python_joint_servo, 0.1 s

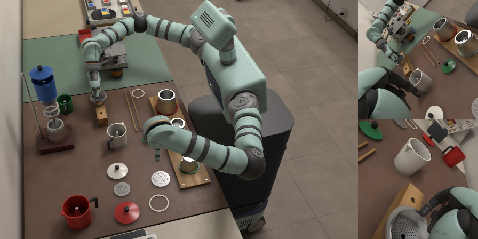R joints 92 64 -70 83 -81 73 112, 595 -165 81, -1 0 -100, 18 98 0, 36, tips 13 7 96, 13 74 98, 5 37 58. L joints 88 94 -46 91 -82 113 89, 473 328 256, 0 0 -100, -8 100 0, 52, tips 13 5 104, 12 -84 105, 5 -37 62. Torso joints 148. Base. Camera 655 1101 1177, -23 -67 -70, -96 28 4
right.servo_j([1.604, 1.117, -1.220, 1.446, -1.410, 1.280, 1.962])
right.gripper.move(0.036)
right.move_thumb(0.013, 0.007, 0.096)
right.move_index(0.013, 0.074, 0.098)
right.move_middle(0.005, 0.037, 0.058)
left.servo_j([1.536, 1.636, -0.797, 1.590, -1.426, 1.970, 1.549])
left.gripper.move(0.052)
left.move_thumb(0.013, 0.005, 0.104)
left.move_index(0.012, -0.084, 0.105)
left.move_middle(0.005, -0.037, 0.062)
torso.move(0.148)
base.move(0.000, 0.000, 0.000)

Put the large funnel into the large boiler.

right.servo_j([1.604, 1.118, -1.220, 1.447, -1.411, 1.282, 1.963])
right.gripper.move(0.021)
right.move_thumb(0.013, 0.017, 0.095)
right.move_index(0.013, 0.061, 0.097)
right.move_middle(0.005, 0.037, 0.056)
left.servo_j([1.537, 1.636, -0.797, 1.590, -1.426, 1.971, 1.549])
left.move_thumb(0.012, 0.005, 0.104)
left.move_index(0.013, -0.084, 0.105)
